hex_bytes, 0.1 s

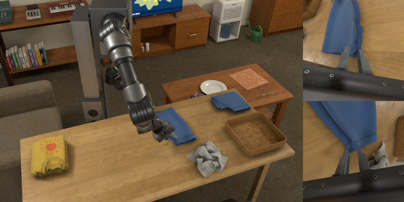R 120 1208 1129, 58 78 22, 73 -62 28, 20. L -43 1204 1373, 67 59 -46, -74 62 -28, 20. Base. Camera 2037, 0 64 77, 100 0 0

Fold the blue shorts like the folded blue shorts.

8038267B68587FD801D047F97D67C07C98047C5D16800800800
